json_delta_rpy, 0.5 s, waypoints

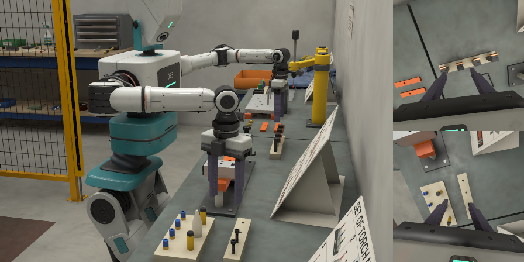R 470 -428 137, 0 0 -100, 95 -32 0, 67. L 470 428 137, 0 0 -100, -3 -100 0, 75. Base. Camera 774 -1536 649, -31 91 -28, 95 32 -1

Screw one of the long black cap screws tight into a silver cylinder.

{"right": {"position": {"x": 15.0, "y": -14.9, "z": -15.1}, "rotation": {"roll": 0.0, "pitch": 0.0, "yaw": 2.8}, "grip": 0.21}, "base": {"forward": 0.0, "left": -0.1, "turn_left": 0.0}}
